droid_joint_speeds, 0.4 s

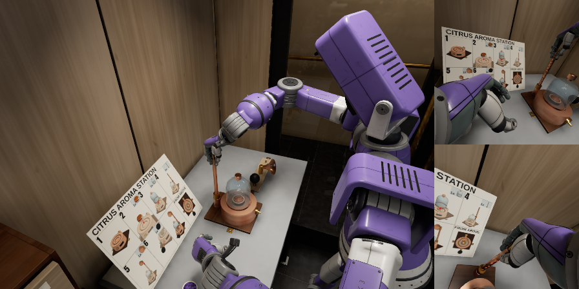R joints 106 24 -97 97 58 -89 97, 525 -54 1116, 0 0 -100, 92 -39 0, 5, tips 14 37 124, 24 55 125, 5 58 125, -10 43 56. L joints 16 74 -27 112 102 -29 17, 397 217 1013, -7 -71 -70, -100 9 0, 44, tips 15 -17 124, 24 -76 125, 6 -76 125, -10 -40 66. Torso joints 532. Base. Camera 139 681 1749, 37 -74 -55, -91 -41 -5

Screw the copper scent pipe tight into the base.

[0.11, -0.69, -0.26, -1.09, 0.76, -0.72, 1.44, 1.00, 0.000, 0.000, 0.000, 0.000, 0.000, 0.000, 0.000, 0.000, 0.000, 0.000, 0.000, 0.000, 0.00, 0.01, 0.00, 0.01, 0.00, 0.01, 0.01, 0.54, 0.000, 0.000, 0.000, 0.000, 0.000, 0.000, 0.000, 0.000, 0.000, 0.000, 0.000, 0.000, -0.001, 0.000, 0.000, 0.000]
